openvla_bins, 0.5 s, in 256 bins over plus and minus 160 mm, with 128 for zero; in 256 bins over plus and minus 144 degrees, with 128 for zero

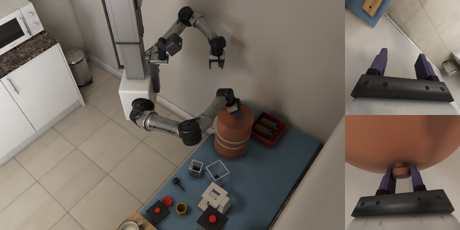R 379 -20 1736, 54 52 66, -1 -78 62, 35. L 277 -313 1896, 5 62 78, -99 -4 9, 64. Base. Camera 2432, -5 -62 -78

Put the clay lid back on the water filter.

128 129 129 128 128 128 163 128 128 128 128 128 128 173 128 128 128
